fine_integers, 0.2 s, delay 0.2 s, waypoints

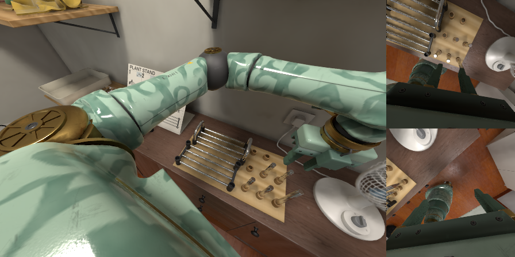R 342 -334 1051, 0 0 -100, -18 -98 0, 110. L 426 -26 1063, 6 5 -100, 45 -89 -1, 39. Base. Head 46 49. Camera 118 56 1379, 46 47 -75, 72 -70 0
34153,-33434,105131,-31262,2767,53,11000,42632,-2574,106259,-30225,-7180,-1157,3889,0,0,0,7977,8484

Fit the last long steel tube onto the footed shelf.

34115,-33428,105096,-31249,2766,50,11000,43096,-7146,103095,-30220,-7672,-1201,3889,-15,-33,-6,7980,8489
